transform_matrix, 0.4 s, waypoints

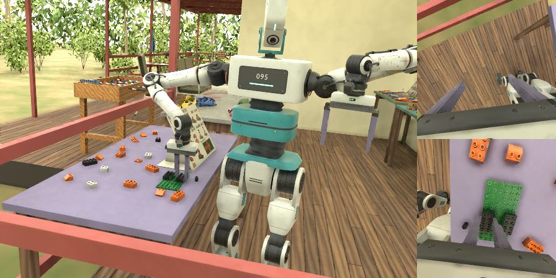R 229 -299 26, -11 -3 -99, 22 -98 1, 30. L 328 362 324, 0 0 -100, 0 -100 0, 128. Base. Camera 1544 430 618, -88 -41 -26, -44 90 7
right matrix: 0.969 0.221 -0.114 0.229 0.218 -0.975 -0.033 -0.299 -0.118 0.007 -0.993 0.026; gripper: 0.030
left matrix: 1.000 0.000 0.000 0.328 0.000 -1.000 -0.001 0.362 0.000 0.001 -1.000 0.324; gripper: 0.128
base: 0.000 0.000 0.000

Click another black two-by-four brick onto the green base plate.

right matrix: 0.967 0.228 -0.114 0.229 0.227 -0.974 -0.026 -0.299 -0.117 0.000 -0.993 0.024; gripper: 0.045
left matrix: 1.000 0.000 0.000 0.328 0.000 -1.000 0.000 0.362 0.000 0.000 -1.000 0.325
